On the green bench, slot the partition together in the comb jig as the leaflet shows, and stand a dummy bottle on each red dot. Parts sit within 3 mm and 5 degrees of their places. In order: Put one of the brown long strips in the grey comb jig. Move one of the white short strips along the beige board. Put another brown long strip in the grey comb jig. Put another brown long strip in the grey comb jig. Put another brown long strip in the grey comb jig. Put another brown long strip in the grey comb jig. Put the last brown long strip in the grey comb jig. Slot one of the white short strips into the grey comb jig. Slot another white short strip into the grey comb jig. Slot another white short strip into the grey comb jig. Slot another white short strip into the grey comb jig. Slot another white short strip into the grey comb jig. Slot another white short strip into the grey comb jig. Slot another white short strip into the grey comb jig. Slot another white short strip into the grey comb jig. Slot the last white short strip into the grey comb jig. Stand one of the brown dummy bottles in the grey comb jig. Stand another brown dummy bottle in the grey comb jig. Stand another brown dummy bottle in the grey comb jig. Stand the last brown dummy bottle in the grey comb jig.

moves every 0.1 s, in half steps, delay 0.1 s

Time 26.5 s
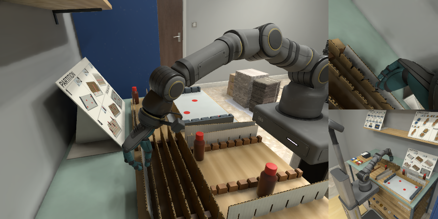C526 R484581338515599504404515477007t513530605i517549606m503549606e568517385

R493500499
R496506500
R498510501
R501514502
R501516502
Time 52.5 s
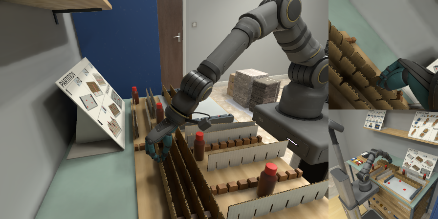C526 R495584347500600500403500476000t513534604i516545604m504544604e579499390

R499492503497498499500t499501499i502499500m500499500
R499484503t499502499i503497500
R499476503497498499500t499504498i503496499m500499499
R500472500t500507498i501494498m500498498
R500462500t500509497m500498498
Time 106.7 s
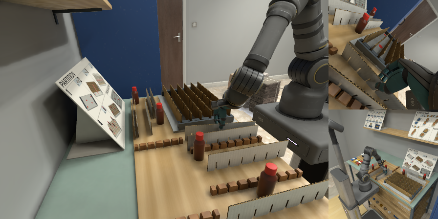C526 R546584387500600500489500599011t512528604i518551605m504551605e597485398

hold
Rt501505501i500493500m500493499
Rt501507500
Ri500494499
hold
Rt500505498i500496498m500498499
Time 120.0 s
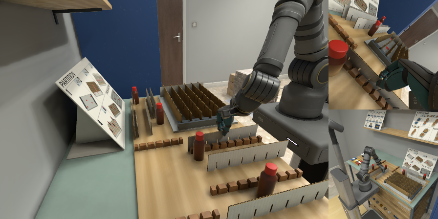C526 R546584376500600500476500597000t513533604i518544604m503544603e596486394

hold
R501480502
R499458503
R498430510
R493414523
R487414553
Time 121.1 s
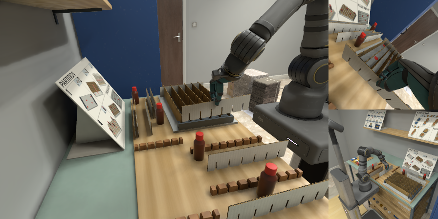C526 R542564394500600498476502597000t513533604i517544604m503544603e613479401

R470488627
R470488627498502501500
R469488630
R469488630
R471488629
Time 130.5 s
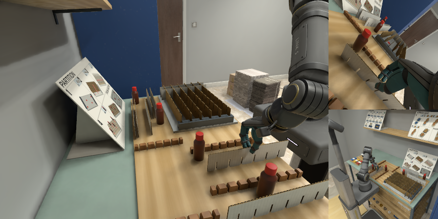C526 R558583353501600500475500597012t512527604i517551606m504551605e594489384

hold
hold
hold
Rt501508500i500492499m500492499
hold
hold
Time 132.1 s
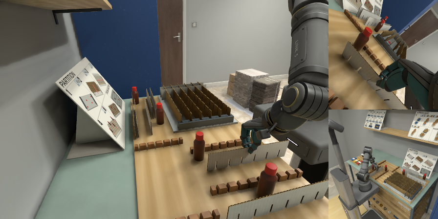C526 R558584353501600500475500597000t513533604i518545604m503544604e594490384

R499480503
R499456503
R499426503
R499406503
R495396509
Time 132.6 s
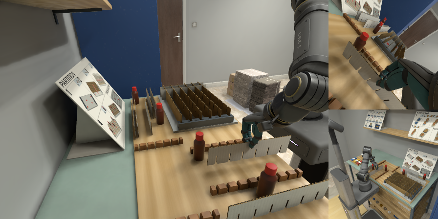C526 R558578353501600500474500597000t513534604i518545605m503544604e597487386

R492396521
R485412552500500500500
R477434582
R468464609
R465486621
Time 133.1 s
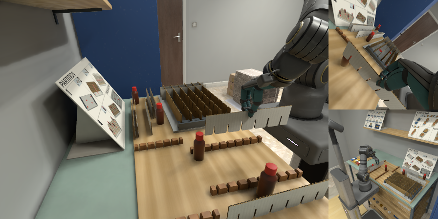C526 R555557361500600500474500597000t513534604i518545605m503544604e609481394

R463500626
R464504628
R462504629
R462504629
R462504629
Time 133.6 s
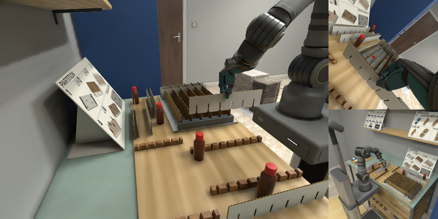C526 R548556388501600500474501597000t513534604i518545605m503544604e619479400

R464506628
R463506626
R463504626
R461504627501502502500
R462504629
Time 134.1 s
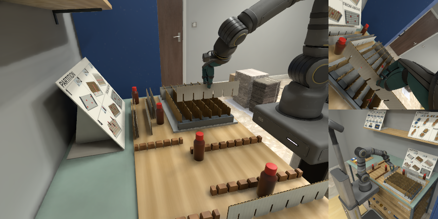C526 R540557417501600500474501597000t513534604i518545605m503544604e620479403

R462506629
R461506627
R461506627
R461504627
R463506626
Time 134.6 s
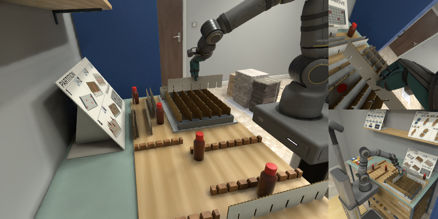C526 R532558446501600499475501597000t513534604i518545605m503544604e611480407

R464506619
R472516589
R480524556e469516528
R490520525
hold
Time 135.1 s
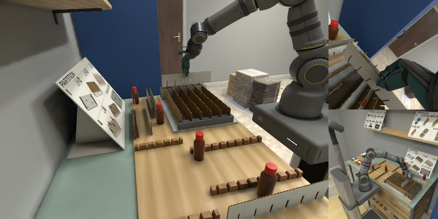C526 R525561469501600500475501597000t513534604i518545605m503544604e600484414

R496502502
hold
R497500499
hold
hold
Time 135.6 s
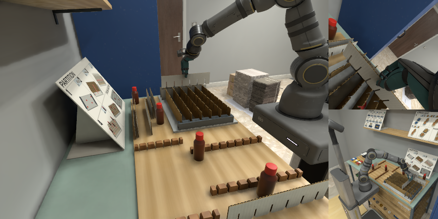C526 R525562471500600500475500597000t513534604i518545605m503544604e599484415

R499500498
hold
R499500498
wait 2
R500508500
R502516499500498500500
R502522499501496497500
R502522499501496497500
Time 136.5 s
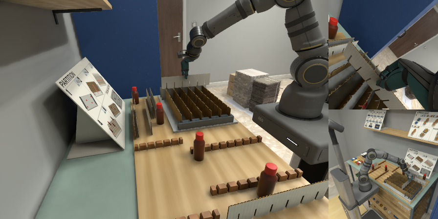C526 R525564470500600500475500597000t513534604i518545605m503544604e599485415

R500526500
R501530502
R500538500
R498540501
R498538501
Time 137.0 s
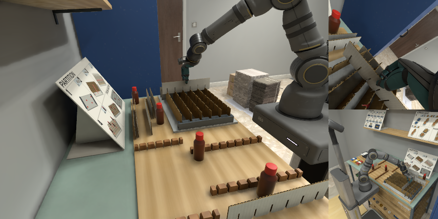C526 R525571470501600500473500596000t513534604i518545605m503544604e597486416

R500534500
R500534500
R500538500
R500536500
R500528500
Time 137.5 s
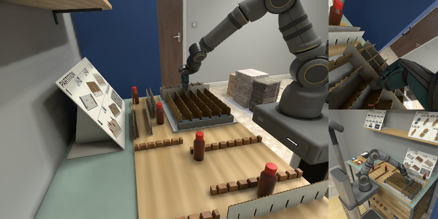C526 R525579470501600500473500596000t513534604i518545605m503544604e593488416

R500516500
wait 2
Rt499501500i500499500m501500500
Rm501500500
Rt500500499i500501500m500501500
Rt500500499
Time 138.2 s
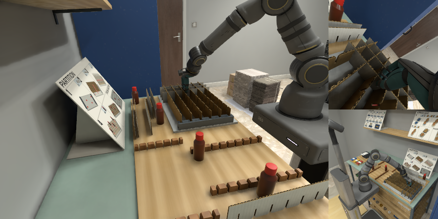C526 R525582470501600500473500596000t513532605i518546605m504545605e591489416

R497494499t500499500i500502500m499502500
R497482499t500498500i500503500m499503500
R499454498t500496500i500504500m500504500
R503428492m500504500
R508426461t500497500
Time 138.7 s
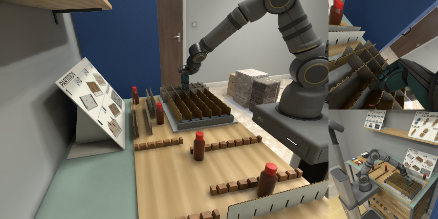C526 R525577470501600500473500596007t513529604i518549605m503549604e592488416

R511440426i500501500
R515468397m500501501
R517488383500498500500i500501500
R519502378
R520506375
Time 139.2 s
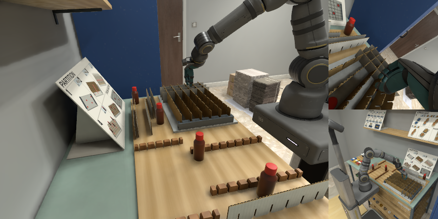C526 R528568451501600501472499596011t513527604i518551605m503551605e603482410

R521506377
R521506377
R521506377
R519506378
R518506376
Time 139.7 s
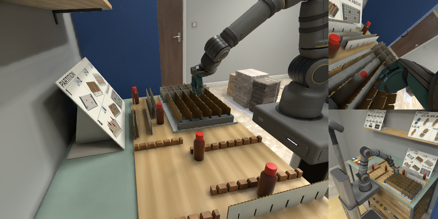C526 R533569423500600501472499596012t513527604i518552605m503551605e608480404

R518506376
R521506377
R519506378
R519506378
R519506378
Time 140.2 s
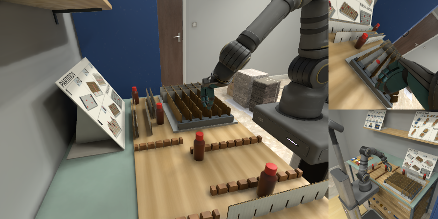C526 R537570395501600501472499596012t513527604i518552605m503551605e607481399

R522506379
R521506377498498501500e465518468
R519506378
R519504378
R519504378
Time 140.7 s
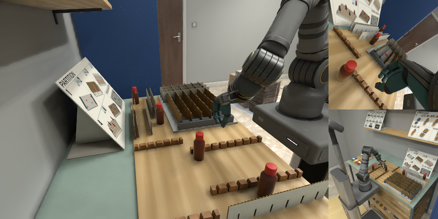C526 R542571367500600501472499596012t513527604i518552605m503551605e600485392

R519506378
R520506380
R520506380
R520506380
R520506380
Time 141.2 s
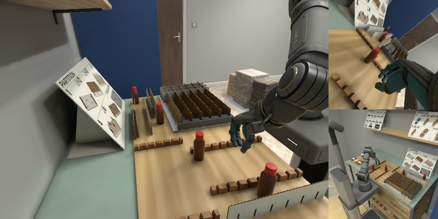C526 R546573339500600501472499596012t513527604i518552605m503551605e592493378

R520506380
R520506389
R514516418
R508522452
R501518479
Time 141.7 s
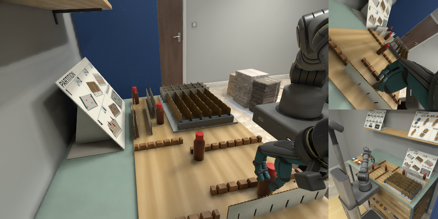C526 R550575314501600501472499596012t513527604i518552605m503551605e590509361

hold
hold
hold
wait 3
R498498505
hold
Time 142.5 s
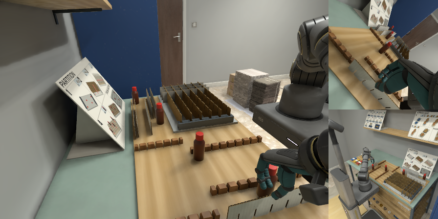C526 R550577313500600500472500596012t513527604i518552605m503551605e590512359

hold
hold
hold
R496508500
R494518501
R494526501e490514498
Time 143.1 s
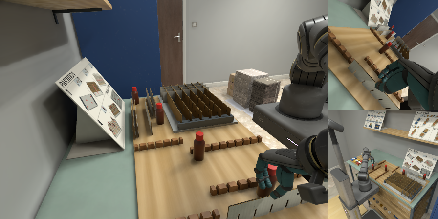C526 R550578313500600500472500596012t513527604i518552605m503551605e590512359

R496530502e490514498
R499528503e493512499
R501524502
R501516502
hold
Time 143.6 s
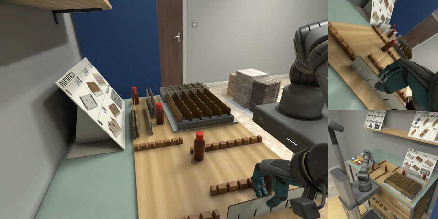C526 R549584313500600500472500596012t513527604i518552605m503551605e588515358

R498500501
hold
hold
Rt501507500i500492500m501494500
Ri500492499m501493498
hold
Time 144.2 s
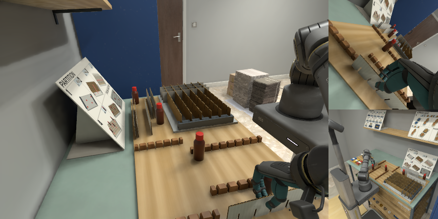C526 R549584313500600500472500596006t513530605i518548605m503548606e588515358

hold
Rt500505498i499496499m500497499
Rt500507497i499495498m499496499
Rt500509496i499493498m499495499
Rt500511496i499493497
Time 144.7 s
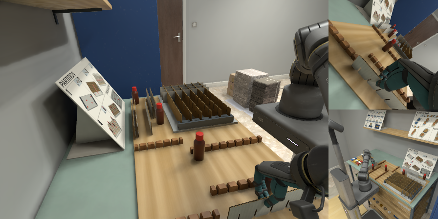C526 R549584313500600500472500596000t513532604i517545605m503544604e588515358

Rt500513496i499492497m501496498
Rt501514496
hold
hold
hold
R499482503
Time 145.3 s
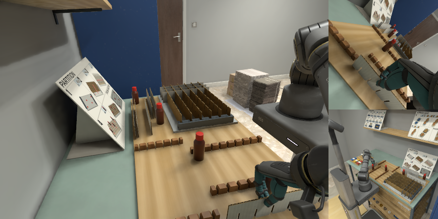C526 R549584313500600500472500596000t513534605i516545605m503544604e588515358

R499464503499500498500
R499434503
R499414503
R499400507
R495400518502500499500
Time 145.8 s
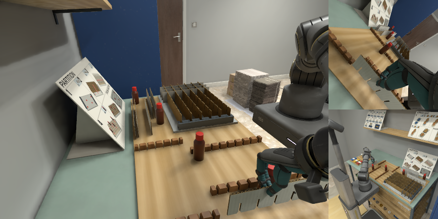C526 R549574313501600500471500596000t513534605i516545605m503544604e589512359

R488412545
R483428575
R476456602e503426581
R474480617500502500500
R472496622
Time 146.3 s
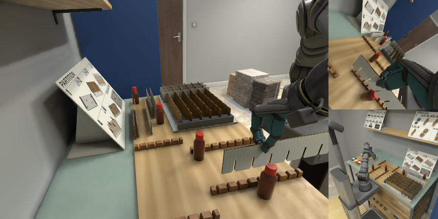C526 R547556324501600500471500596000t513534605i516545605m503544604e592500369

R471500625
R471500625
R471500625
R471500625
R471502625
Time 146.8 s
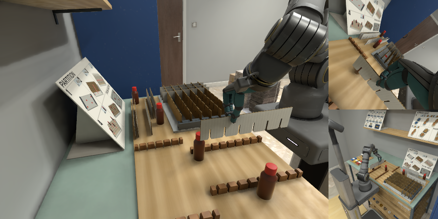C526 R541556352501600500472500596000t513534605i516545605m503544604e597487386

R470502623500502500500
R470500623
R470500623
R471500625502502499500
R471502625
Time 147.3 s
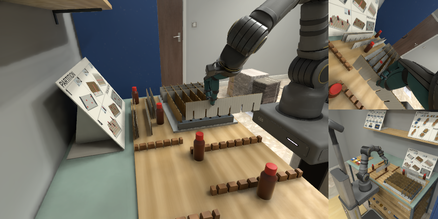C526 R534557380501600500473501596000t513534605i516545605m503544604e605482396

R473502624
R472502622
R470500623
R470500623
R471502625500502500500
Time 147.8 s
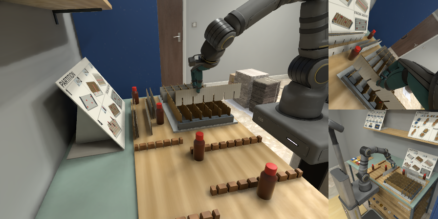C526 R529557405502600500474500596000t513534605i516545605m503544604e607481401

R471502625
R470502623
R472502622
R472500622
R471502620501502502500
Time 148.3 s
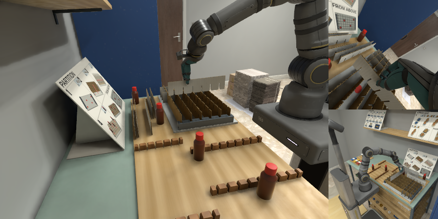C526 R522558435502600500474501597000t513534605i516545605m503544604e603482406

R472504613e465518534
R479512585
R487520553
R495518522
hold
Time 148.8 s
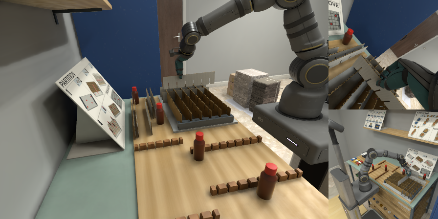C526 R517560458502600500475501597000t513534605i516545605m503544604e596486412

R498502501
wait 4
R500500500
R501500497
hold
hold
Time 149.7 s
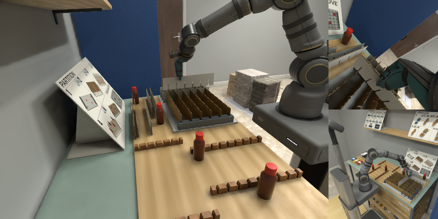C526 R517561458501600500475500597000t513534605i516545605m503544604e595486413

hold
R501510502500498500500
R502520504498494501500
R502528504498492501500
R500528504496492502500
